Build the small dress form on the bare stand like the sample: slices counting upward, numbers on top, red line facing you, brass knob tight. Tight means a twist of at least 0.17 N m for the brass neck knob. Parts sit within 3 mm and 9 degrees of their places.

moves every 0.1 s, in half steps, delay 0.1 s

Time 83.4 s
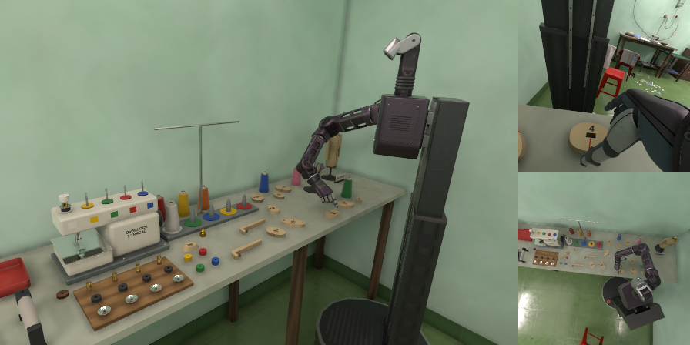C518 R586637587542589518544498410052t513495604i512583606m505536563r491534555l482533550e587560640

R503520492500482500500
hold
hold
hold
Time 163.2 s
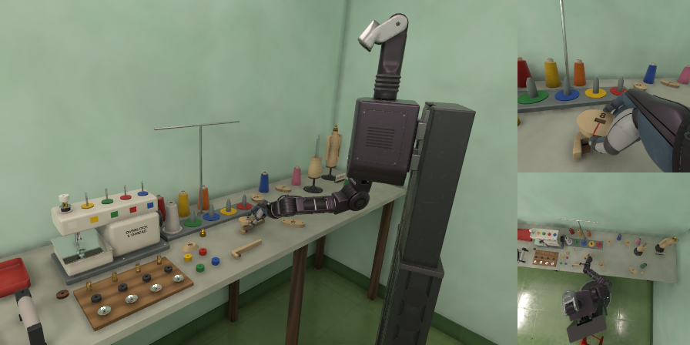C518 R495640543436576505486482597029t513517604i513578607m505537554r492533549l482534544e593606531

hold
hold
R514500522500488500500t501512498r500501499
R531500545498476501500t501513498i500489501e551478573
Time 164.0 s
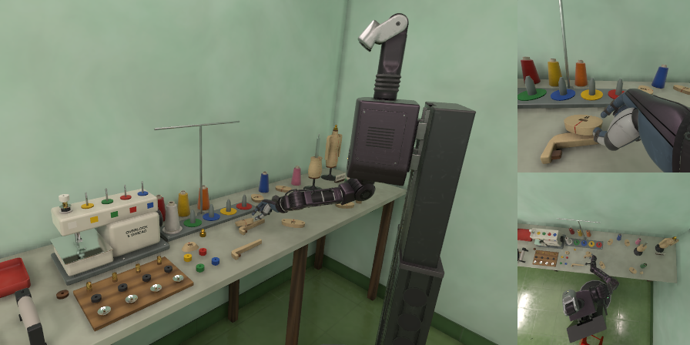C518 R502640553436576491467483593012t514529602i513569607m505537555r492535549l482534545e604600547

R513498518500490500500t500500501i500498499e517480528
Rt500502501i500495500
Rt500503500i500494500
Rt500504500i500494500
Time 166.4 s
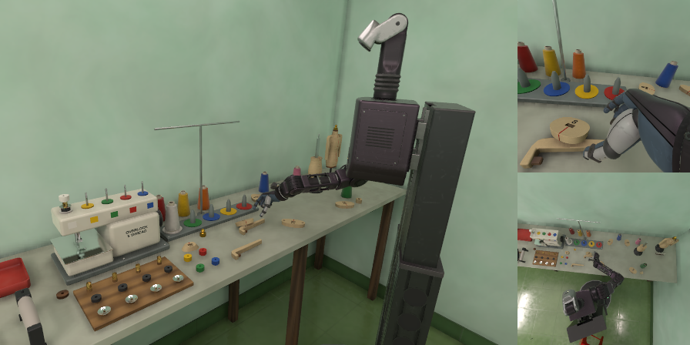C518 R503637559450584480462499592043t513501604i512578605m505536562r491534555l482533550e600593561

R489488502491504484500
R484492500491504484500
R482498497490504485500
R479502494488504484500
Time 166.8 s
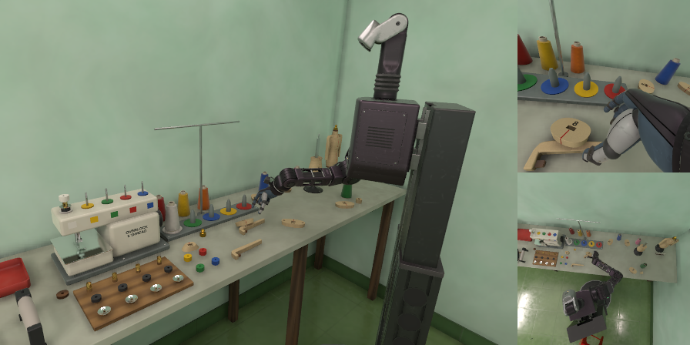C518 R501635559460588474465511593045t513500604i513579605m505536562r491534555l482533550e592592562

R479504494488502484500e459494504
R479506494491502484500
R480506496491502484500
R481504493488502484500
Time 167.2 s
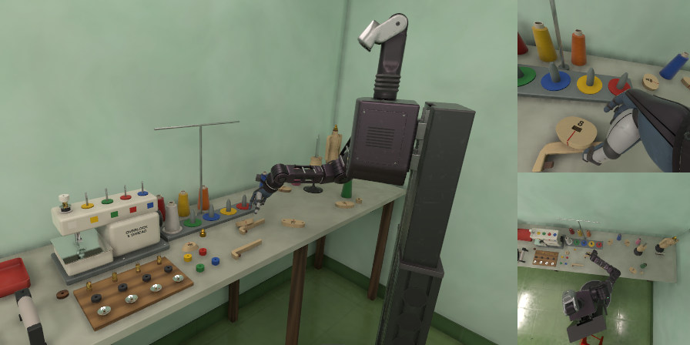C518 R497636559469590469469521593045t513500604i513579605m505536562r491534555l482533550e586591563

R481504493488502484500
R479504494490502485500
R480506496490500485500e462486502
R485504495491500489500e470484505
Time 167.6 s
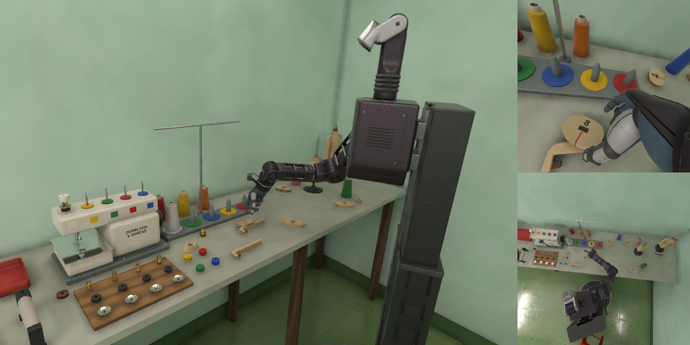C518 R494637557478590462473531591045t513500604i513579605m505536562r491534555l482533550e578590561

R493500498
hold
hold
hold
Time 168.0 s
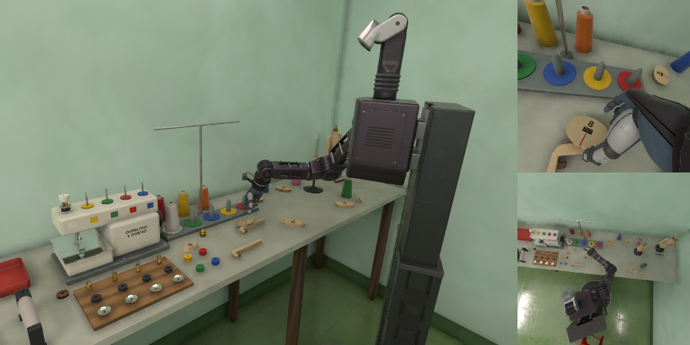C518 R492638557483589459474536590045t513500604i513579605m505536562r491534555l482533550e574588562

hold
hold
R500498497
R502498496
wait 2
R499502496
R495518488e494500500
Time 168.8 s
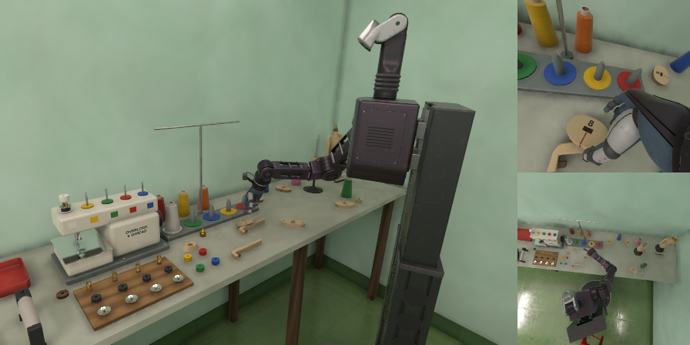C518 R492638557482589459474536590045t513500604i513579605m505536562r491534555l482533550e574588562

R493536480500498500500e489500496
R493542477e489502491
R494538478
R497522487
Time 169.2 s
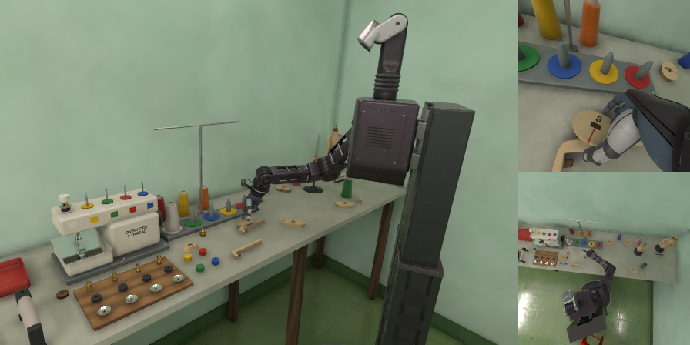C518 R490645553483589459474536589045t513500604i513579605m505536562r491534555l482533550e571589560

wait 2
R500500497
hold
Rt500506500i500494500
R502498499498500501500
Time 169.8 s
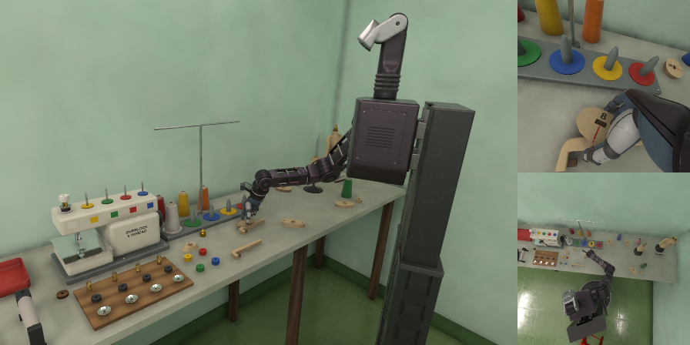C518 R490646552483589459474536589045t513500604i513578605m505536562r491534555l482533550e571589559

R502498499500502503500t500506500i500494500
R502500499498502504500t500505500i500494500
Rt500505500i500494500
R500498500500502503500i500498500
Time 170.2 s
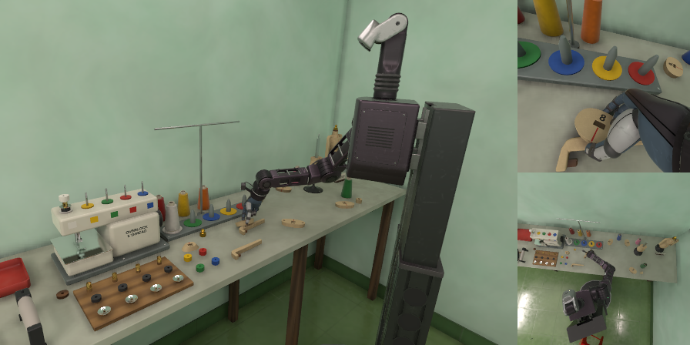C518 R490646552481589458474537589034t513507604i513571605m505536562r491534555l482533550e572590559

R500498500500502503500i500495500
Rt501508500i501489500m500500498r500500498l501500498
R500500497500500503500t501514499i502484499m500500497
R502500496500500506500t501515499r500500498
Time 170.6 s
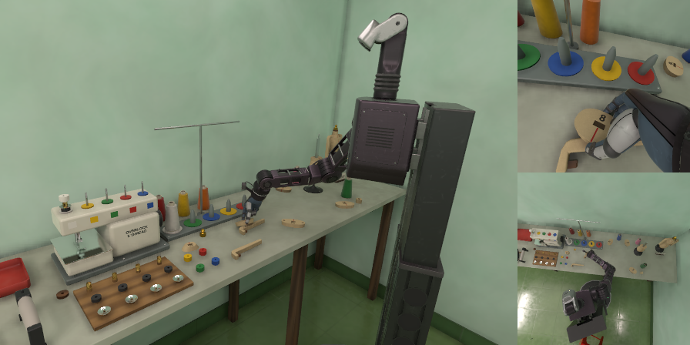C518 R490646553479588458474537589032t513508604i513568605m505536560r491534554l482533549e573590559

Rt501518498i501484498m500500497r500500498l501500498
R502498499r500500498
Rt501517498m500500497r500500498l501500498
hold
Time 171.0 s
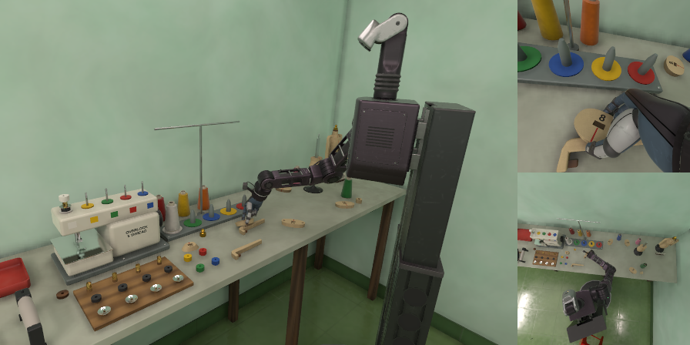C518 R490646552477588457473536589031t513508604i513569605m505537558r492534552l483533547e574590559

Rm500500497r500500498l500500498
R502496499
R505476503
R513452512501498502500m500501498r500501498l500501498
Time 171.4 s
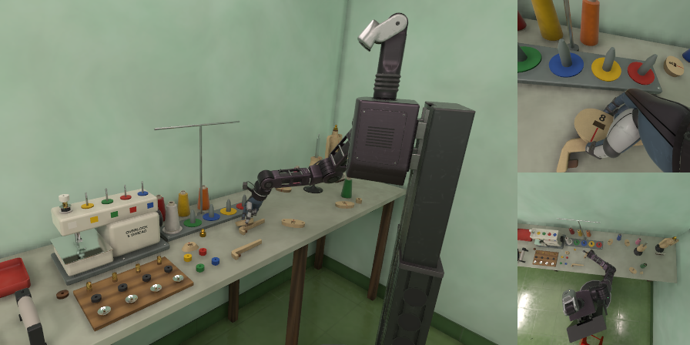C518 R490645553477588457473536589031t513508604i513569605m505537554r492534550l482533545e574590560

R529436533505492503500
R545434554507486505500
R555434569508484506500
R556432573507484508500r500501499l500501499e572444567
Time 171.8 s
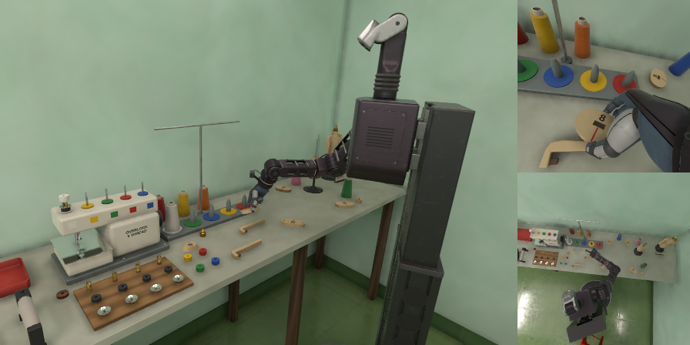C518 R497634561477588459467533589032t513508604i513569605m505538553r492535548l482534543e580586567

R555432574508488509500e571436563
R552432574508490509500
R543442561505494506500
R531454545503496503500
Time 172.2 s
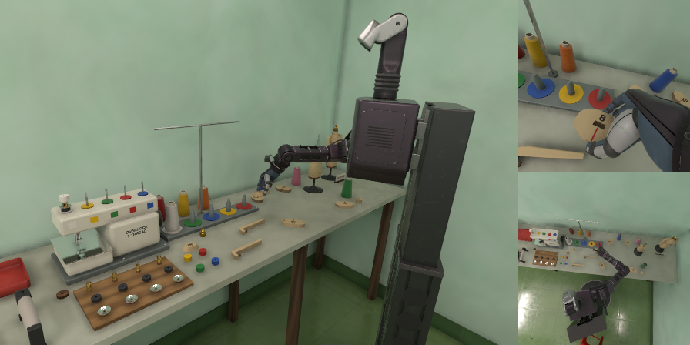C518 R508620576475589462458525587032t513508604i513569605m505538553r492535547l482535543e595574579

R518474524503498500500
hold
hold
hold
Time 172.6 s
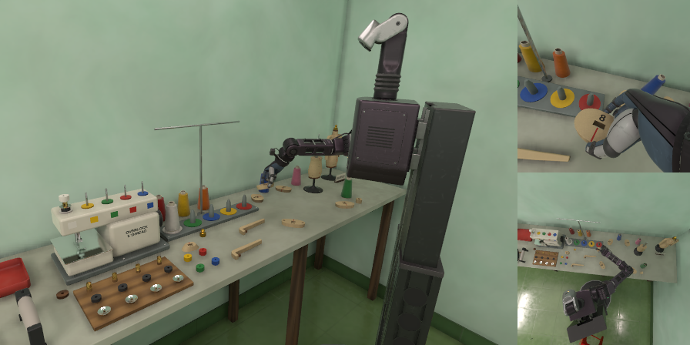C518 R511616581475590463457524587032t513508604i513569605m505538553r492535547l482535543e600568583

hold
B500499500
B496492500
B491480500
B487471500
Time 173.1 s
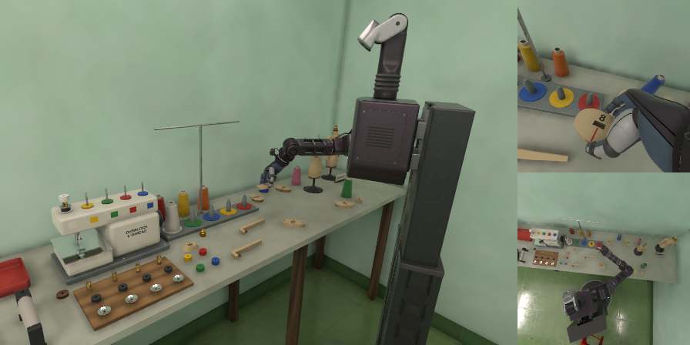C518 R512616582476590463457524587032t513508604i513569605m505538553r492535547l482535543e601568584

B487472500
B491483500
B496490500
B496487500
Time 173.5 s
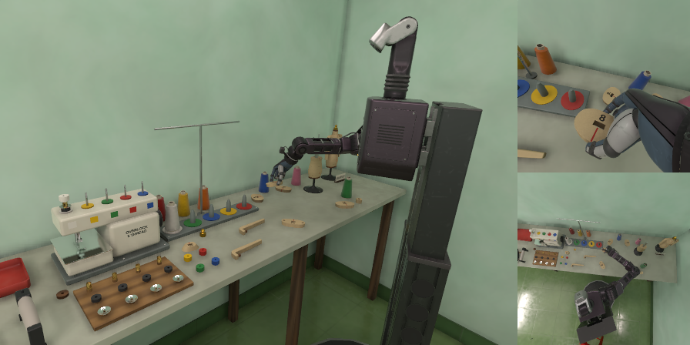C518 R522616591475589463457524587032t513508604i513569605m505538553r492535547l482535543e609568592

B493475500
B488462500
B486453500
B484450501
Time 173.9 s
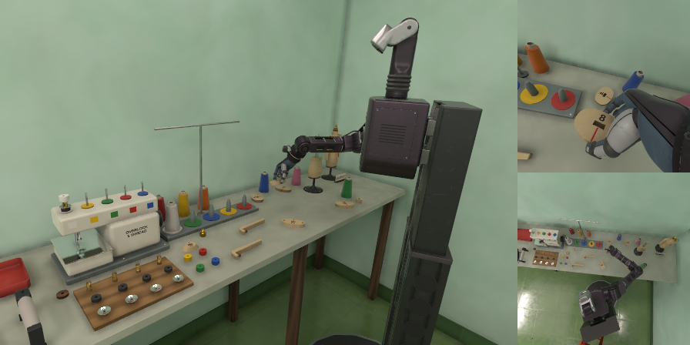C518 R530616602475590463457524587032t513508604i513569605m505538553r492535547l482535543e619568604

B485451501
B487457500
B490466500
B493477500
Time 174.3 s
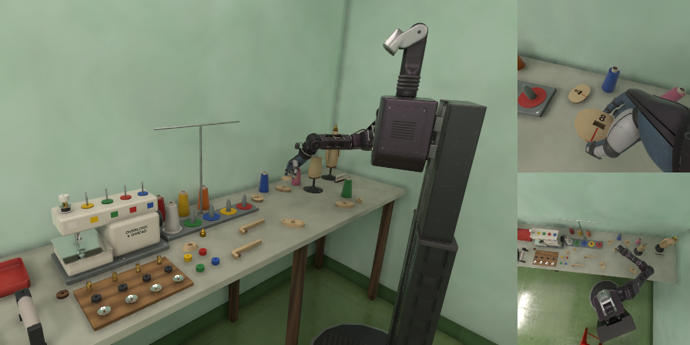C518 R542616616475589463457524587032t513508604i513569605m505538553r492535547l482535543e629568616

hold
hold
hold
hold
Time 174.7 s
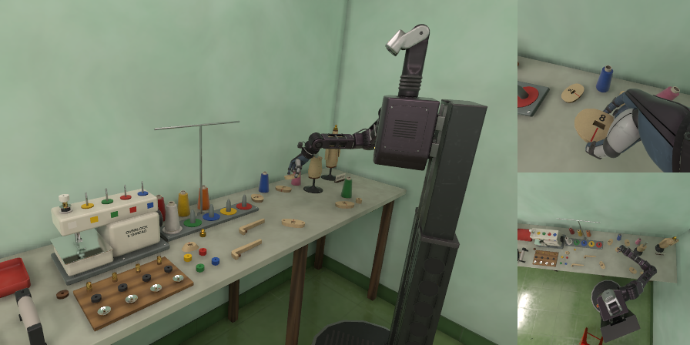C518 R544616618475590463457524587032t513508604i513569605m505538553r492535547l482535543e633569621

hold
Rt500516498r499501499
hold
hold
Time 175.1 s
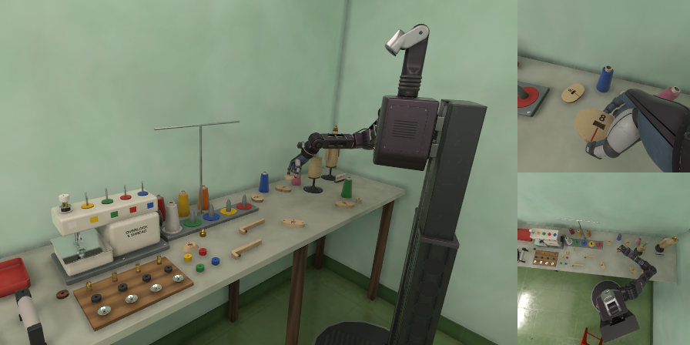C518 R544616619475590463457524587032t513509604i513569605m505538553r491536547l482535543e633568621

hold
R512478519500498500500
R524454543501492502500
R530428564503484503500
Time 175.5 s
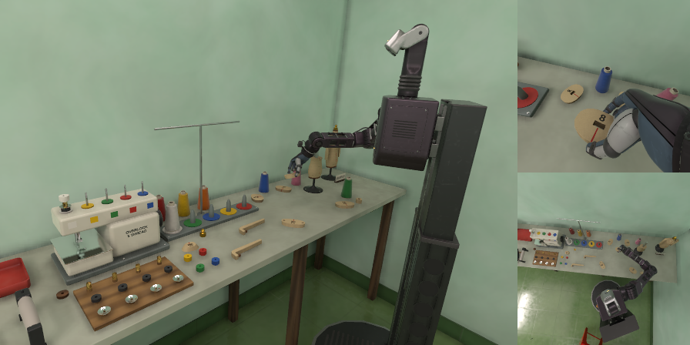C518 R545614621476590463456524586032t512508604i513569605m505538553r491536547l482535542e634567621

R529412573504476505500
R526402578505474506500
R526400578505476509500
R531400574506482510500
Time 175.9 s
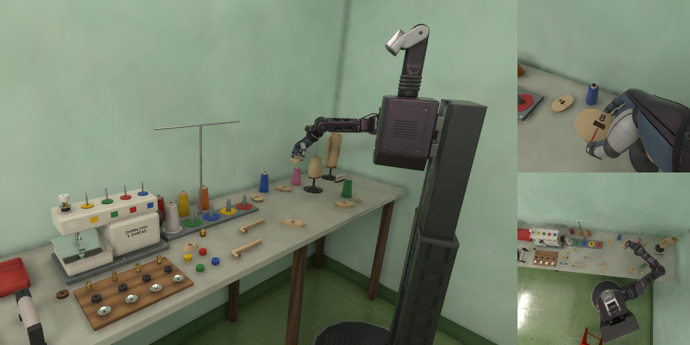C518 R551596636479590462442520579032t512508604i513569605m505538553r491536547l482535542e641552627

R536400572508486512500
R546406571508490515500
R552418569506494513500
R560434565505496512500
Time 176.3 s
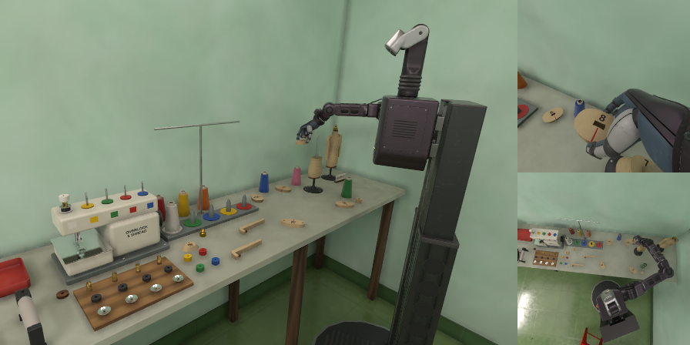C518 R560575653473589464433510574032t512508604i513569605m505538553r491536547l482535542e651530628

R565450562505496512500
R574464560505496509500
R577474557505494509500
R570486550504494507500
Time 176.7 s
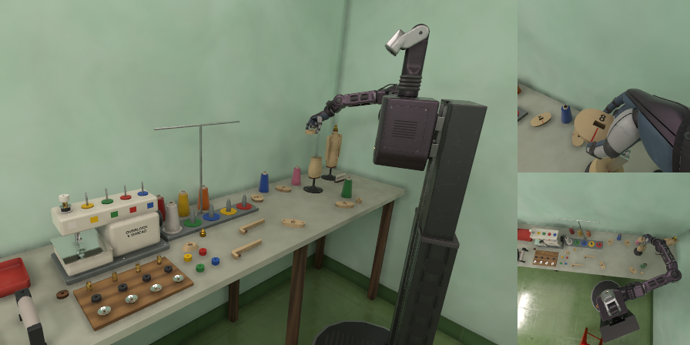C518 R573568664469589466431503573032t512509604i513569605m505538553r491536547l482535542e656517625

R556494539502494506500
R531498520
R511498506
hold
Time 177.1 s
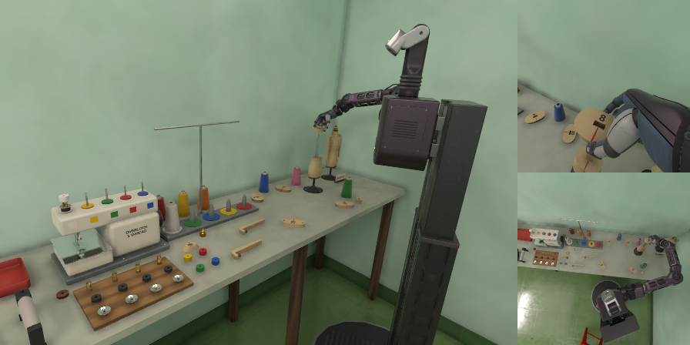C518 R583566672466588467429499570032t512509604i513569605m505538553r491536547l482535542e660517623

hold
hold
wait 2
R496500495
hold
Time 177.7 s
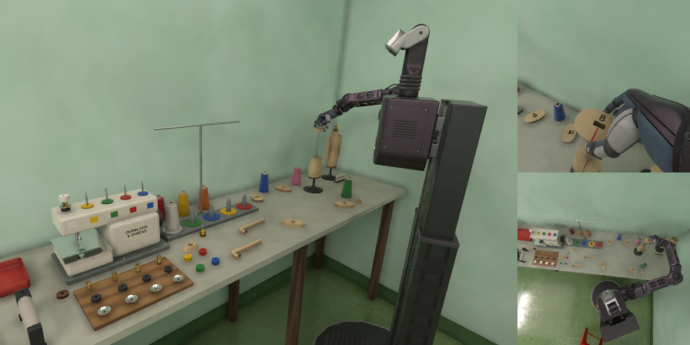C518 R582566672467588467429500570032t512509604i513569605m505538553r491536547l482535542e660517623

hold
hold
R500510497498502501500
R502520499t502516499
R502526499498502501500
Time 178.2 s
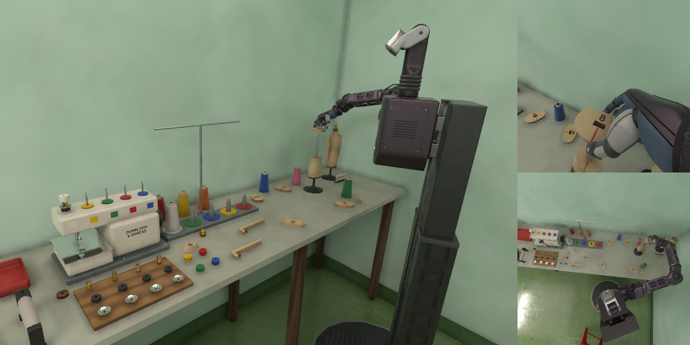C518 R582567671466588466429500571032t512509604i513569605m505538553r491536547l482535542e660517623

R499526498
R497526497
R497526497
R499528498
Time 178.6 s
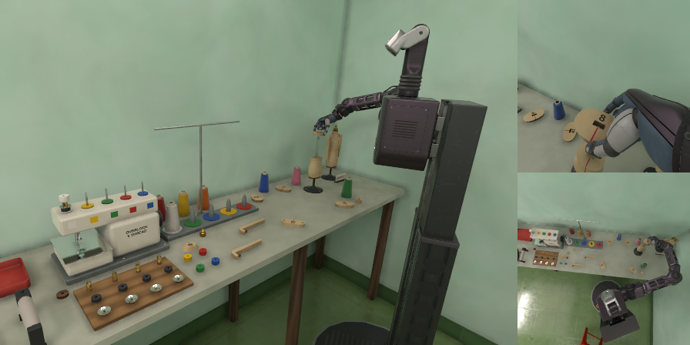C518 R582573671465587466430500571032t513508605i513568605m505538553r491536547l482535542e659519624

R499532498
R500548497
R500566497
R499582498
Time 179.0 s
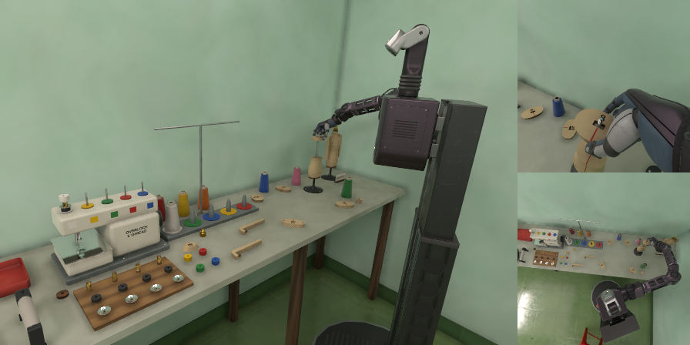C518 R582582671465587466430500571032t513508605i513569605m505538553r491536547l482535542e658523625

R499586498
R499576498
R500560497
R500542497
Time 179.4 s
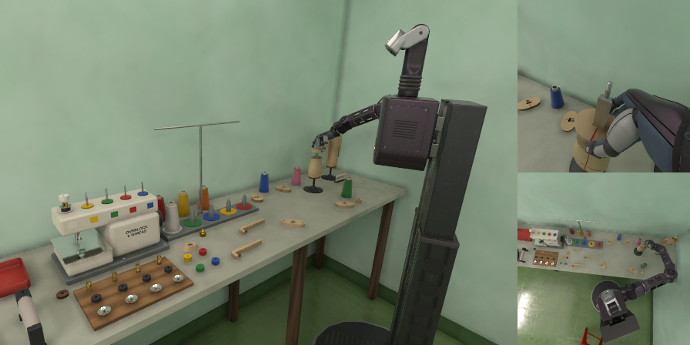C518 R582596672465587466430500571032t513508605i513568605m505538553r491536547l482535542e655529626

R500530497
R499516498
hold
Rt500517498
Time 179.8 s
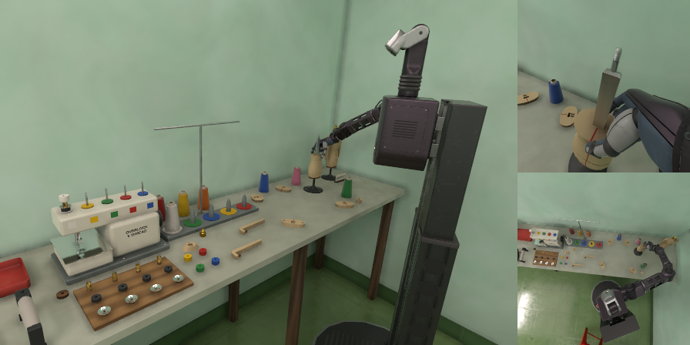C518 R582603672465587466430500571032t513508605i513568605m505538553r491536547l482535542e653533627

hold
hold
R499500496502500499500t500508499i501492499
Rt500499500i500499500
R497500497503500497500t500498500i500502500
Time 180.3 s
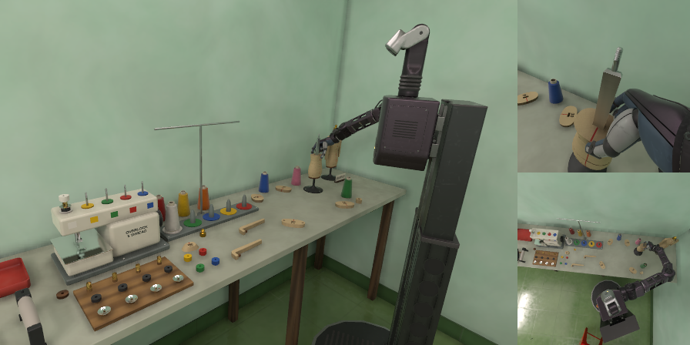C518 R583603671465588467430499571033t513508605i513569605m505538553r491536547l482535542e653533627

R500496500t500496500i500504500
R511482509500500500500t500490500i500511500m500499502r500500501l500500501
R525462523498500501500t500489500i500513500m500500505r501497503l500499502
R539434538500498500500t500493500i500509500m500500506r500499504l501498505
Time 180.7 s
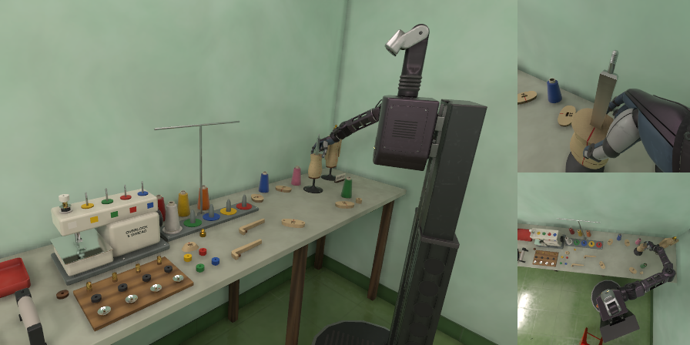C518 R585600674466588467430500571048t513498605i513580606m505537555r491535548l482534543e654531627

R544410547503494497500i500503500m500500505r500498504l500499503
R530402535508488493500t499500500m500500504r500500505l500500502
R505408512511484491500i500499500m500500503l500500501
R465426478515478487500l501500501
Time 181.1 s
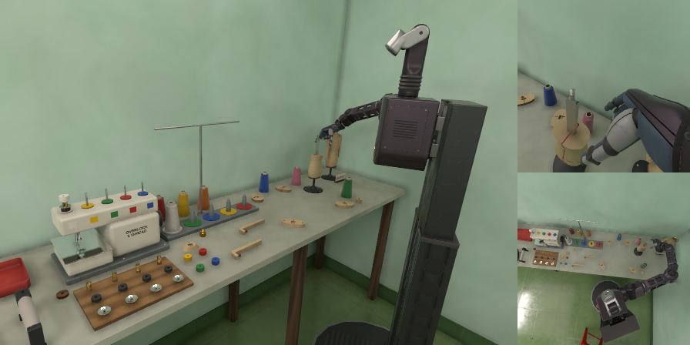C518 R591582681471591468425499566051t513496605i513583606m505537561r492534554l482533547e656526626

R434446449521474484500r500500502l500500501
R410468428524470485500m500500501l500500501
R399490418522472486500l500500501
R398520417518476490500l500500501
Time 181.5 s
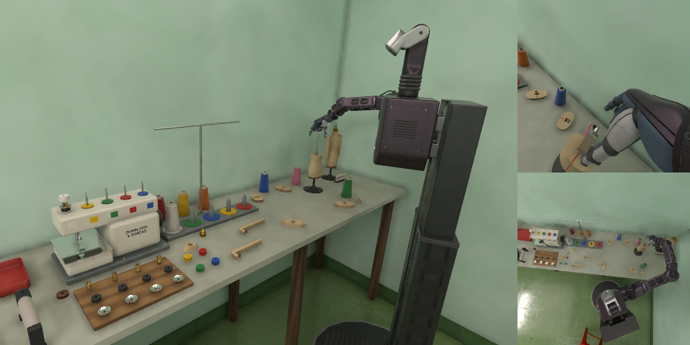C518 R578575671485596477415499553051t512496605i513583606m505537562r492534555l482533548e656525626

R404546424512482495500l500500501
R412572433507486496500
R419588441506488498500l501500501
R423598445510484496500
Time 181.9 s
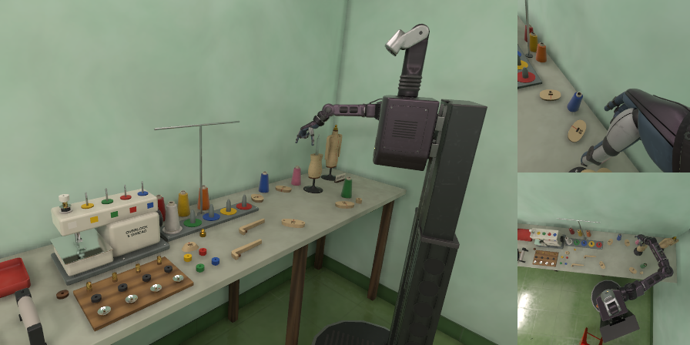C518 R560585657492598483409500542051t512496605i513583606m505537562r492534556l482533549e647535629

R425600448517478495500
R427600450526470493500
R425602451533464492500e424568487
R422598451534464494500
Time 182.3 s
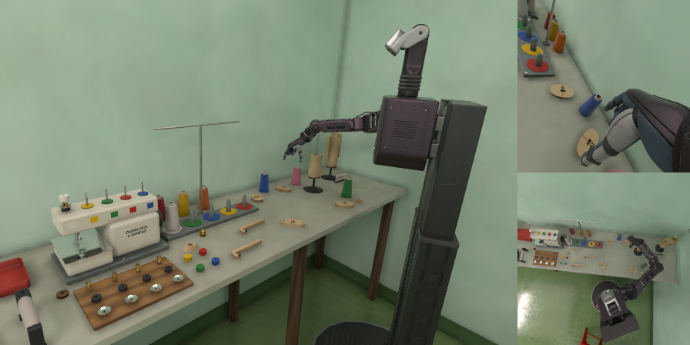C518 R545606647498600495403499526051t512496605i513583606m505537562r492534556l482533550e634550628

R422590451531466496500
R432568456523476499500
R447546464513486499500
R470522478506494500500
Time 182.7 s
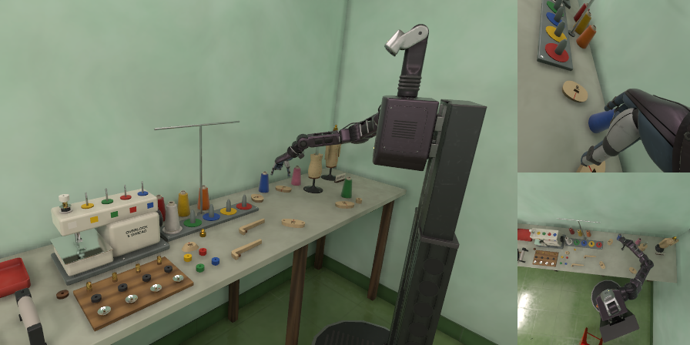C518 R530622639500599514400499505051t512496605i513583606m505537562r492534556l482533550e619563623

R489506491503498500500
hold
hold
R502498499
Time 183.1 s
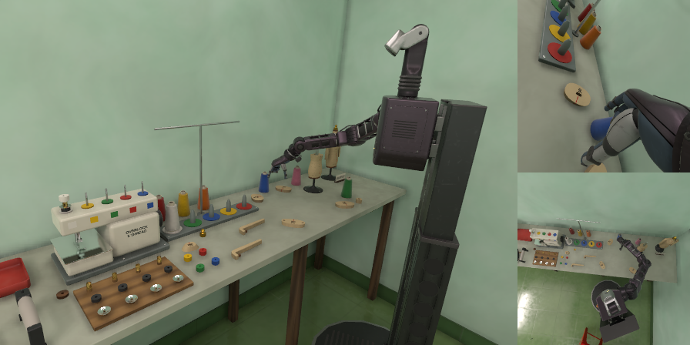C518 R527624637499599515400499503051t512496605i513583606m505537562r492534556l482533550e615565621

hold
hold
R503498500
hold
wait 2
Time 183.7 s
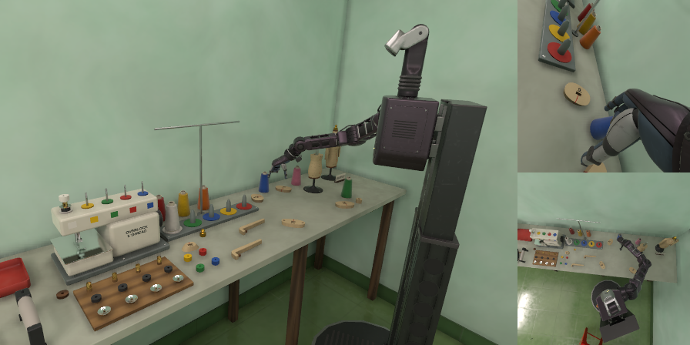C518 R528624638499599515400499503051t512496605i513583606m505537562r492534556l482533550e615565622

hold
R500508497e501508502
R500524497e501524502
R502540499e503542500
R502546499e503548500
R500542497e503542500
